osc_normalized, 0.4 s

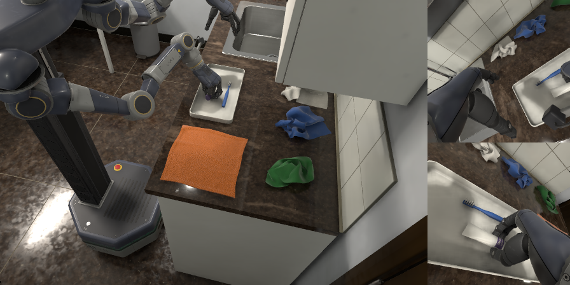R 467 237 930, 0 0 -100, 98 -20 0, 19, tips 14 29 124, 24 63 126, 6 63 125, -9 40 59, -21 40 53. L 464 408 1114, 0 0 -100, -100 0 0, 96, tips 15 12 123, 23 -106 124, 6 -106 125, -10 -40 66, -21 -39 60. Base. Camera 658 -655 1761, -11 61 -79, 97 23 3

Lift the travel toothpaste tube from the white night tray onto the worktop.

[0.002, -0.009, 0.064, 0.000, 0.000, 0.000, 0.90, 0.007, -0.002, 0.002, 0.000, 0.000, 0.000, 0.000, 0.000, 0.000, -0.006, 0.006, -0.008, -0.002, 0.007, -0.011, 0.000, 0.000, 0.000, 0.000, 0.000, 0.000, -1.00, 0.000, 0.000, 0.000, 0.000, 0.000, 0.000, 0.000, 0.000, 0.000, 0.000, 0.000, 0.000, 0.000, 0.000, 0.000, 0.000, 0.000, 0.000]
